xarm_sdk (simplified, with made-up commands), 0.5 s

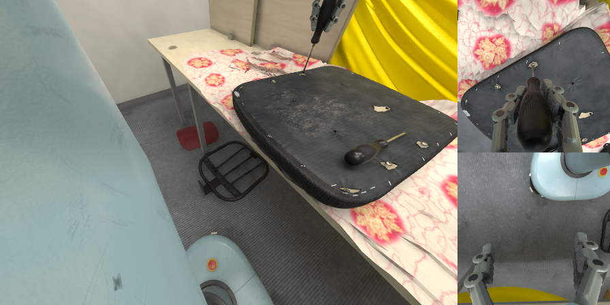R 217 -241 718, 0 0 -100, 0 100 0, 104. L 674 399 953, 2 0 -100, 73 -69 2, 23. Camera 117 63 1078, 35 52 -78, 83 -55 0
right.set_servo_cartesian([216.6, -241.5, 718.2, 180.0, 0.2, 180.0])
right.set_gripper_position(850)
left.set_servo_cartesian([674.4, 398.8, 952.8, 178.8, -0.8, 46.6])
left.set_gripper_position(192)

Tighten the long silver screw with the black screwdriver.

right.set_servo_cartesian([216.8, -241.3, 718.2, 180.0, 0.2, 180.0])
left.set_servo_cartesian([674.3, 398.7, 951.2, 179.0, -1.0, 36.4])
left.set_gripper_position(115)
